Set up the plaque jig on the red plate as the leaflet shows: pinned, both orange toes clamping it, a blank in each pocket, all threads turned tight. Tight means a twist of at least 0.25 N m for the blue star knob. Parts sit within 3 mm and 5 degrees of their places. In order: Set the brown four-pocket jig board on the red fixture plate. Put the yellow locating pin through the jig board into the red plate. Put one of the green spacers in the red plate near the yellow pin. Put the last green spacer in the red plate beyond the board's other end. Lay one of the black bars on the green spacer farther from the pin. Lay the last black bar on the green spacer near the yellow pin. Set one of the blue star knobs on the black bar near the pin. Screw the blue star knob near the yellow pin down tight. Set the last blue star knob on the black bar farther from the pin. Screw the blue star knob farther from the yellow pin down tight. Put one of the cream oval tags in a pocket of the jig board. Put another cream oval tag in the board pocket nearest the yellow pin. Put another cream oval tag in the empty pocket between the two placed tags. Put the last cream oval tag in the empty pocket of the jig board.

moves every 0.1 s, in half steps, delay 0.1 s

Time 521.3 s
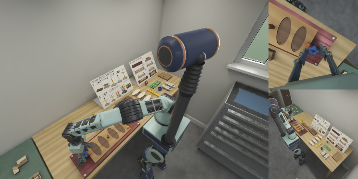C540 R414719336500600501503501400055e491607335

R498500500498498500500
R500500500498470500500
R500500500500428500500
R500500500500404500500
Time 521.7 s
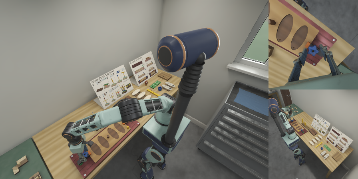C540 R413719336500600500519500402055e490606336

R498498500500398502500
R500498502500400502500
R502500500500398500500
R500500500500398500500
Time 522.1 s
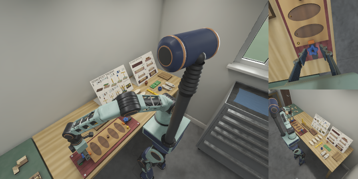C540 R413719336500600500582500442055e489602341

R498500500500398500500e491492521
R498500500500398500500
R500500500500398500500
R500500502500398500500
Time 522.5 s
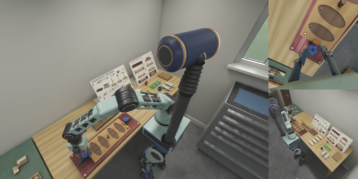C540 R413719336500600500599500517055e486600347

R500500500500400500500
R500498500500398500500
R500498500500400500500
R500500500500398500500
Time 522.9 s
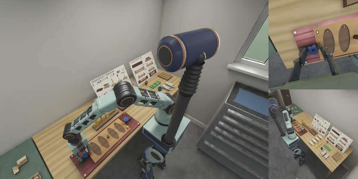C540 R413719336500600501559500581055e484598353

R500502500500398500500
R500500500500400500500
R500500500500400500500
R500500500500398500500
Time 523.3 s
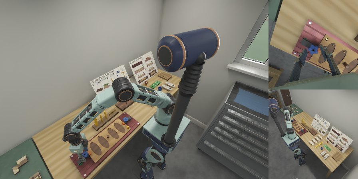C540 R413719336500600500486500599055e482597360

R500500500500398500500
R500500500500400500500
R500500500500400500500
R500500502500398500500e491504525
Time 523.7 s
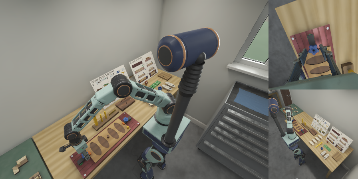C540 R413719336500600500421500561055e479598367

R500500502500400500500
R500500500500398500500
R500500500502400500500
R500500500502428500500
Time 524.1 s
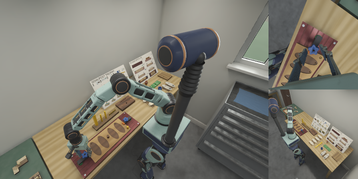C540 R413719336500600500401500488055e477599373

R500500498500472500500
hold
R500500500500500500460
R500500502500500500460
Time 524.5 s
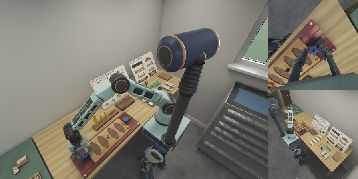C540 R413719336500600500406500467055e476599375

R500500500500500500460
R500500500500502500460
R502500500500502498490
R502500500500530498490
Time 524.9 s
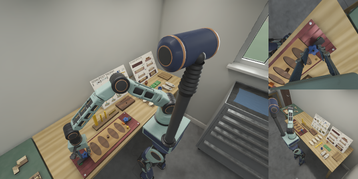C540 R413719336500600500406500467043e476599375

R502500500500572500490
R502500500500596500500
R502500500500602500500
R502500500500602500500
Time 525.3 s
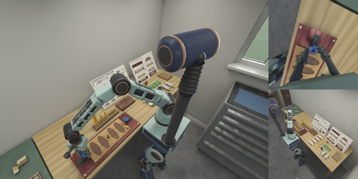C540 R413719336500600500402500520042e477599372

R504500501498604500500
R504500501498604500500
R504500501500602498500
R504500501500604498500
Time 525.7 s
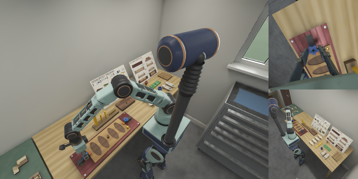C540 R413719336499600500444500583042e480597366

R504500501498602498500
R504500499498602498500
R504500499498602498500e513504463
R504500499498602498500
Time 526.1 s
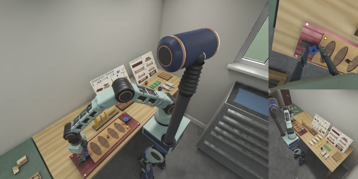C540 R413719336499600500518500598042e482598359

R504500499500602500500
R504500499500602500500
R504500499498602500500
R504500499498604500500
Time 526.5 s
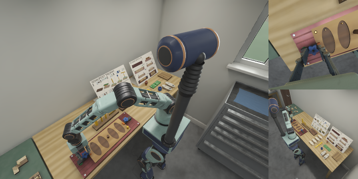C540 R413719337500600501581500558042e485599352

R504500499500604500500
R504500499500602500500
R504500499500602500500
R504500499500602498500
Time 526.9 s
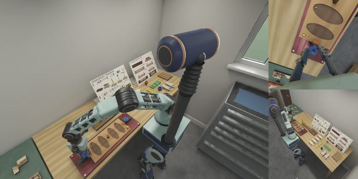C540 R413719337500600500599500484042e487601346

R504500499500602498500
R504500499500604498500
R504500499500602498500
R504500499498602498500
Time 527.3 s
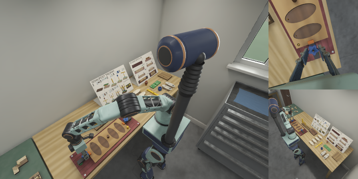C540 R413719337500600500560501420042e489603340

R504500499498602498500e510520469
R504500499498572498500
R504500499500530498500
hold
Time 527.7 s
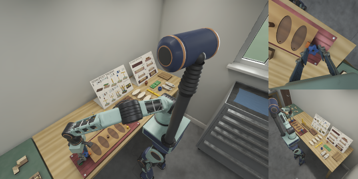C540 R413719337500600500503500400042e491607335

hold
R504500499500500500512
hold
hold
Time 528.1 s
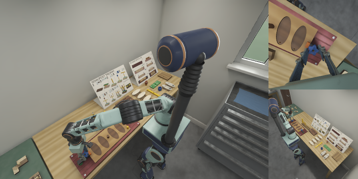C540 R413719337499600500502500400045e491607334

hold
R498500500500486498500
R498500500500448498500
R500500500500414500500
